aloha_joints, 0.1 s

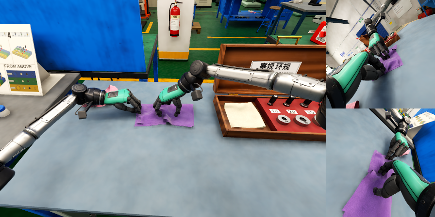R joints 96 21 -104 68 125 -51 -56, 560 19 15, -1 0 -100, 3 100 0, 50, tips 15 14 124, 24 79 125, 6 79 125, -10 40 66, -22 39 60. L joints 49 40 -41 68 125 -67 -85, 568 150 13, 11 -57 -82, -14 80 -58, 0, tips 16 -48 123, 23 -54 126, 6 -50 125, -10 -43 56, -22 -42 51. Torso joints 229. Base. Head 4 36. Camera 148 6 443, 72 6 -70, 7 -100 -1
[0.863, 0.704, -0.709, 1.188, 2.180, -1.173, -1.492, 0.00, 0.016, -0.048, 0.123, 0.023, -0.054, 0.126, 0.006, -0.050, 0.125, -0.010, -0.043, 0.056, -0.022, -0.042, 0.051, 1.678, 0.361, -1.814, 1.179, 2.187, -0.890, -0.984, 0.52, 0.015, 0.014, 0.124, 0.024, 0.079, 0.125, 0.006, 0.079, 0.125, -0.010, 0.040, 0.066, -0.022, 0.039, 0.060, 0.229, 0.000, 0.000, 0.000, 0.071, 0.627]

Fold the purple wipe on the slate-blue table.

[0.868, 0.702, -0.710, 1.178, 2.178, -1.179, -1.493, 0.00, 0.016, -0.061, 0.117, 0.021, -0.045, 0.122, 0.005, -0.042, 0.121, -0.010, -0.043, 0.056, -0.022, -0.042, 0.051, 1.674, 0.357, -1.815, 1.170, 2.188, -0.893, -0.989, 0.52, 0.015, 0.014, 0.124, 0.024, 0.080, 0.125, 0.006, 0.079, 0.126, -0.010, 0.040, 0.066, -0.021, 0.039, 0.059, 0.228, 0.000, 0.000, 0.000, 0.070, 0.627]
